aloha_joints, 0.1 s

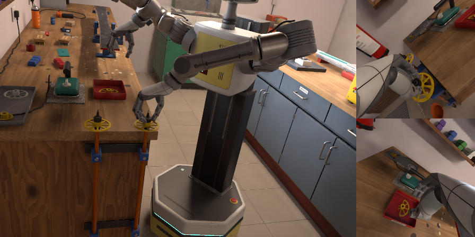R joints 101 84 -72 136 -96 103 -70, 429 -279 1057, 0 0 -100, 76 -65 0, 40, tips 14 22 134, 24 78 136, 7 79 136, -11 79 132. L joints 107 58 -108 104 -87 31 -154, 594 70 949, 0 0 -100, -73 69 0, 20, tips 16 -33 134, 25 -68 135, 7 -70 135, -11 -64 132. Torso joints 635. Base. Camera 1333 739 1450, -72 -53 -44, -64 76 14
[1.867, 1.019, -1.878, 1.816, -1.514, 0.540, -2.692, 0.20, 0.016, -0.033, 0.134, 0.025, -0.068, 0.135, 0.007, -0.070, 0.135, -0.011, -0.064, 0.132, 1.758, 1.472, -1.259, 2.375, -1.675, 1.802, -1.224, 0.38, 0.014, 0.022, 0.134, 0.024, 0.078, 0.136, 0.007, 0.079, 0.136, -0.011, 0.079, 0.132, 0.635, 0.000, 0.000, 0.000]

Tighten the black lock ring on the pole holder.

[1.950, 0.971, -1.919, 1.862, -1.729, 0.625, -2.232, 0.20, 0.016, -0.033, 0.134, 0.025, -0.068, 0.135, 0.007, -0.070, 0.135, -0.011, -0.065, 0.132, 1.759, 1.473, -1.258, 2.374, -1.673, 1.802, -1.226, 0.38, 0.014, 0.023, 0.134, 0.024, 0.078, 0.136, 0.007, 0.079, 0.136, -0.011, 0.079, 0.132, 0.634, 0.000, 0.000, 0.000]
